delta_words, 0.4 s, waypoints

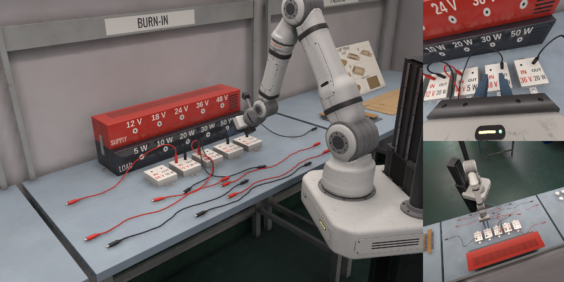R 66 597 1493, -48 64 59, 81 6 59, 23. Base. Camera 708, -1 39 92, 100 4 0

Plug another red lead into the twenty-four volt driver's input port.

R left 89 up 37 near 121 tipnear 16 cw 7 tipleft 9 B500500500
